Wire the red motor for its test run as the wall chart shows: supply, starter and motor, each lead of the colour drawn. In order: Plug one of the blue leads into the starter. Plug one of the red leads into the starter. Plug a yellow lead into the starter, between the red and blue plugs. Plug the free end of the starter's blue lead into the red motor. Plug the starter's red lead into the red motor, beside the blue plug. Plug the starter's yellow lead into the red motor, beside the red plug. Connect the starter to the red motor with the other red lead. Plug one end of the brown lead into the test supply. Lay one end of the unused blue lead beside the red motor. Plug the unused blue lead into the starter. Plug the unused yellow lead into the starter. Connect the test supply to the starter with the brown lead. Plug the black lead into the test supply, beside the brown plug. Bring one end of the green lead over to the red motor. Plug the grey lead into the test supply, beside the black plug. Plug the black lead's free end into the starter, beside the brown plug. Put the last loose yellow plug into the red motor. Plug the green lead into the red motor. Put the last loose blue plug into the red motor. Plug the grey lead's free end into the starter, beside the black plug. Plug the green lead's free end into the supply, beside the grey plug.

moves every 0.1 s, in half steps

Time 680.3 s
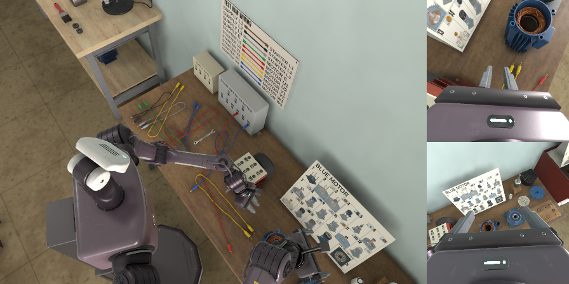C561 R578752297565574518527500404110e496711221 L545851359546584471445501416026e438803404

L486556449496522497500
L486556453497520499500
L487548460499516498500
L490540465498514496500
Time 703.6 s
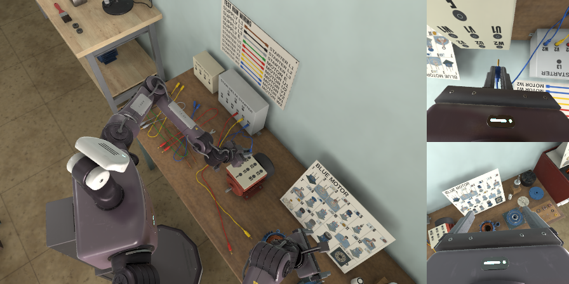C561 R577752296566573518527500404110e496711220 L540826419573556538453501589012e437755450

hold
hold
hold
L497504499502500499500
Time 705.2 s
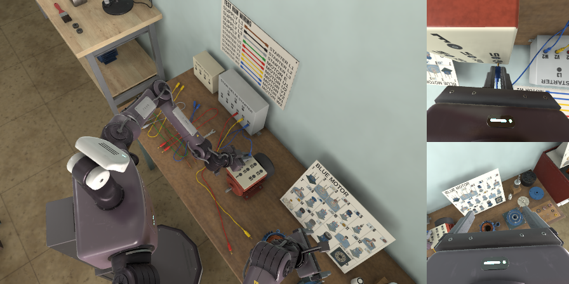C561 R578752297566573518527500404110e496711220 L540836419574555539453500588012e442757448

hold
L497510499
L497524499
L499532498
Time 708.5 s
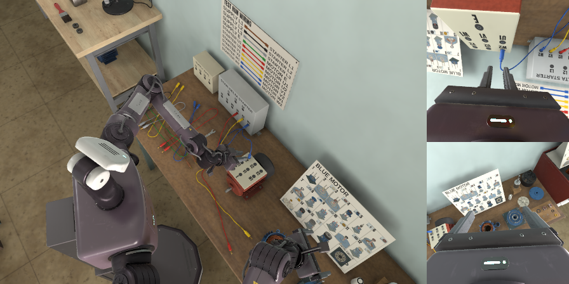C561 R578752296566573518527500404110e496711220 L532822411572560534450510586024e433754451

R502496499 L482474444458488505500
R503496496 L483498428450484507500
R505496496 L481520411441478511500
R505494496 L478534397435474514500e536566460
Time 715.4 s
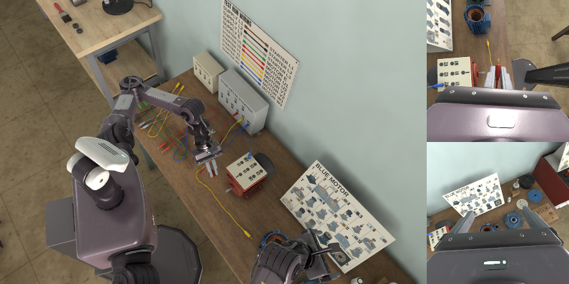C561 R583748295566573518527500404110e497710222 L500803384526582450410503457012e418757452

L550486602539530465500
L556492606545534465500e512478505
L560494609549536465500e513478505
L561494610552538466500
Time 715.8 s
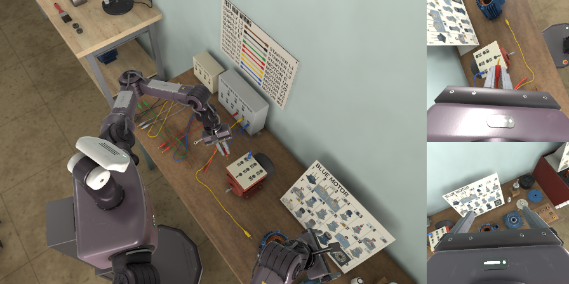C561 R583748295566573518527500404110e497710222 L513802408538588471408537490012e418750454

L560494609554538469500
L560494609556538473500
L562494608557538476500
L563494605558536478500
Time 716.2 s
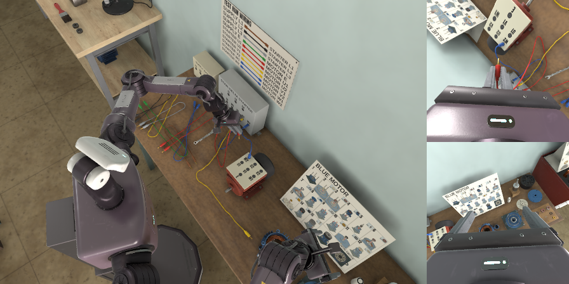C561 R583748295566573518527500404110e497710222 L527800432550586494420549535012e421750454

L560494600559534480500
L558494576557532485500
R496498497 L554498542555528489500
L550502498548524490500
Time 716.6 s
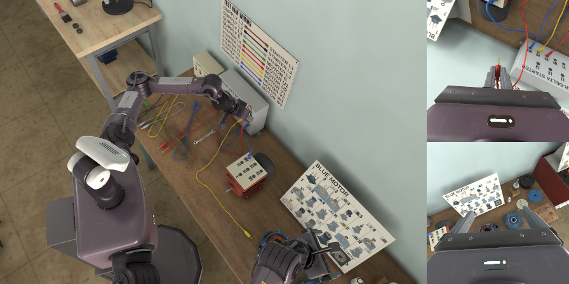C561 R583748295566573518527500404110e497710222 L540800447560578516437533570011e425751453

L543508452543520492500
L538514419539516494500
L537516402535514494500
L529522401531512496500
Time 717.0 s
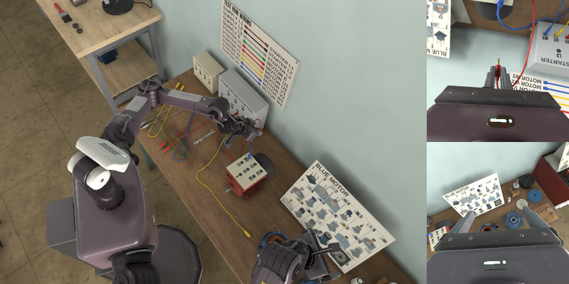C561 R583748295566573518527500404110e497710222 L549803429566569530448513584011e435758450

L520532410528510498500
L506544426521506497500
L491558444513504498500
L479564461508504498500
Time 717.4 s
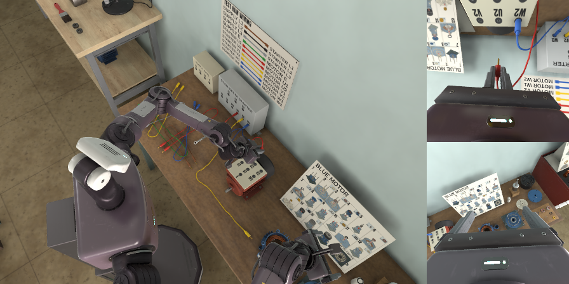C561 R583748295566573518527500404110e497710222 L551813415568564536452502587011e443764445

L475560472
L478548482502502499500
L486532489
L493518495
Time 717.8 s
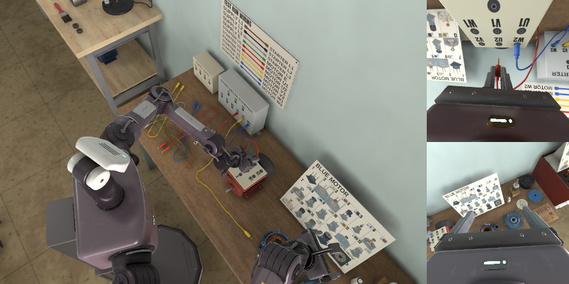C561 R583748295566573518527500404110e497710222 L547824411569563537453500588011e442764445

L496508495500500500500
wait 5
L497498499
hold
hold
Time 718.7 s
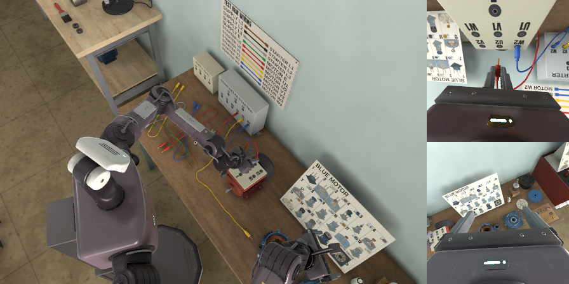C561 R583748295566573518527500404110e497710222 L546825410569563537453500588012e443764445

L497506499
L497512499
L497518499
L498522501
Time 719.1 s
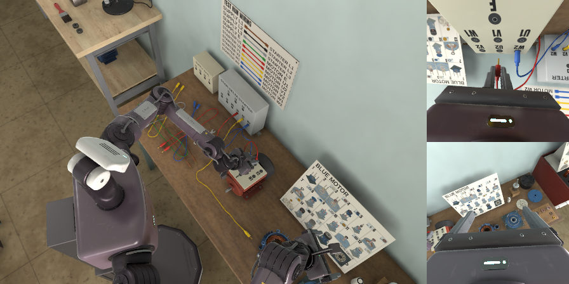C561 R583748295566573518527500404110e497710222 L546829410569563537453500588012e443764444

L498522501
L498520501
L498516501
L497514499
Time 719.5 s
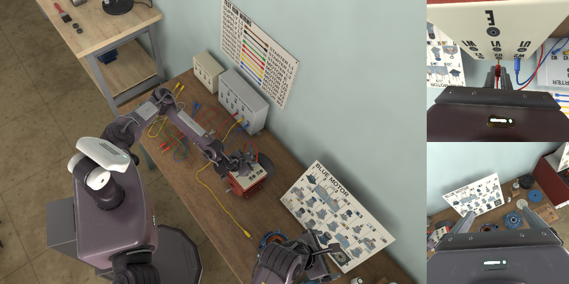C561 R583748295566573518527500404110e497710222 L547833410569563537453500588012e445764444

L497512499
L497508499
hold
hold
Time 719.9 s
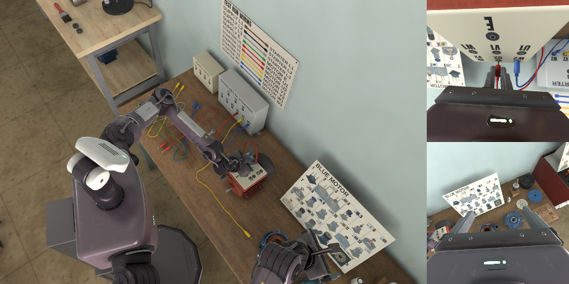C561 R583748295566573518527500404110e497710222 L546834410569562537453500588012e445764444

L497516499
L496528497
L496534497
L496538497
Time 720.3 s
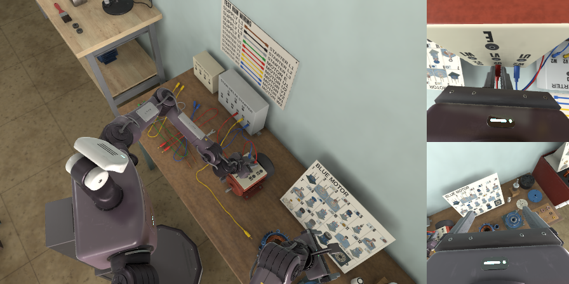C561 R582748295566573518527500404110e497710222 L546837410570560538452500588012e447764443

L497532499
hold
hold
hold
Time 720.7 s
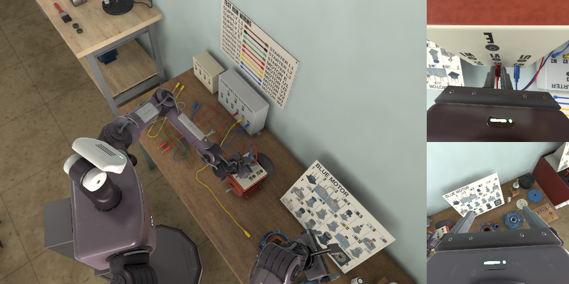C561 R582748295566573518527500404110e498710222 L546837410570560538452500588012e447764442

L496522497
L496514497
L496504497
L496498497
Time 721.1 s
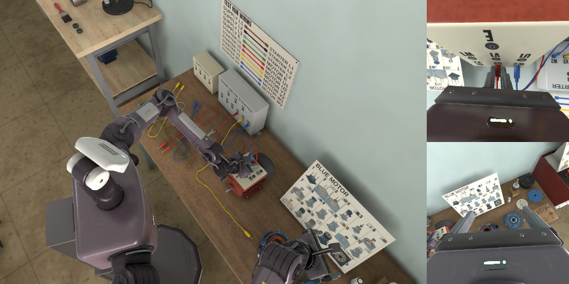C561 R583748295566573518527500404110e497710222 L546837410569562537453500588012e446764443

L496496497
hold
hold
hold
L496496497500500500512
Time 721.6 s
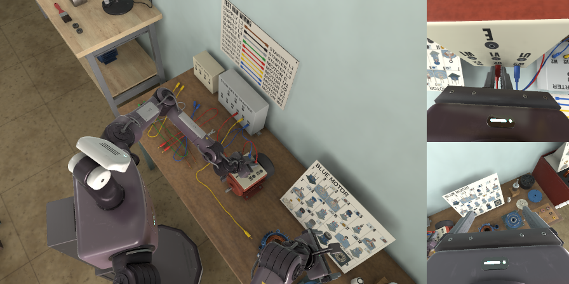C561 R583748295566573518527500404110e497710222 L547837410568563537453500588012e446764443

hold
hold
hold
hold
hold
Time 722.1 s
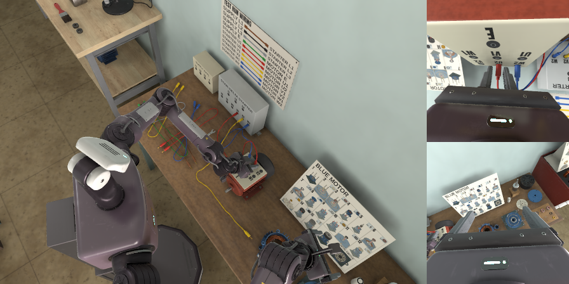C561 R583748295566573518527500404110e497710222 L546836410569563537453500588024e446764443

L496500502
L495494498
L488486495
L480474490497500499500
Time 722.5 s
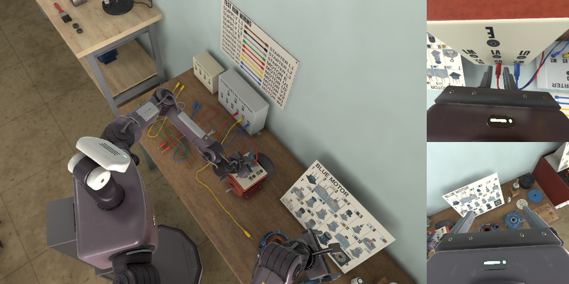C561 R583748295566573518527500404110e497710222 L545835409568563537453500588024e445764443

L474464488495498498500
L472454485488494499500
L475448481479490497500
L480450483464484495500
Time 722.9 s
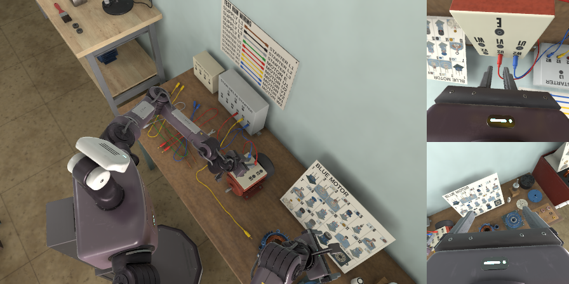C561 R583748295566573518527500404110e497710222 L540826406568565533449509586024e438766445

L488454479454476496500
L492464470443470497500e497556466
L496472460437466498500e511556459
L495480449436462500500e522556449
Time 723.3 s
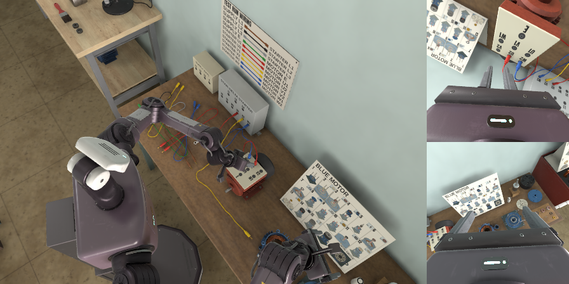C561 R583748295566573518527500404110e497710222 L538817399564574518434543562024e435777440

L496484442436460505500e533548448
L496486437436460507500e539530456
L496488437438460510500e542500482
L494486438437458513500e542472504
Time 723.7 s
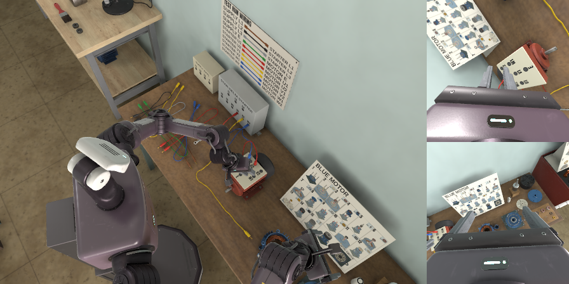C561 R583748295566573518527500404110e497710222 L538814386558582498419558513024e442783432

L495484440439458517500e537460515
L493486441441458520500e534456519
L495486440440456523500e528458517
L494488438443458524500e524464513
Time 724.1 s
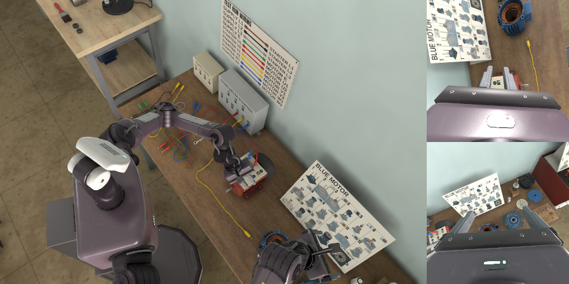C561 R583748295566573518527500404110e497710222 L537812372550584477416539462024e449774435

L495492440447462524500e519482502
L495508445456468524500e511510486
L496528446463476520500e504528476
L497556448476486514500
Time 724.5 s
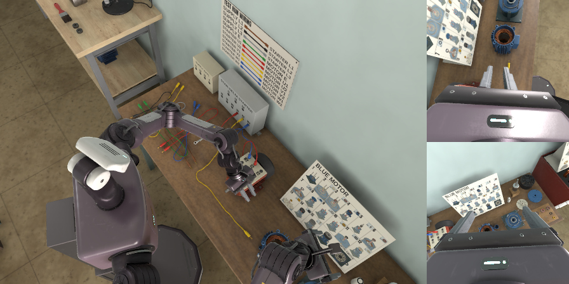C561 R583748295566573518527500404110e497710222 L536814359543581460426506433024e452775433

L498580454487494506500e490548467
L499596458494500501500e485550465
L499604458497504499500
R496498502 L499606462499504498500
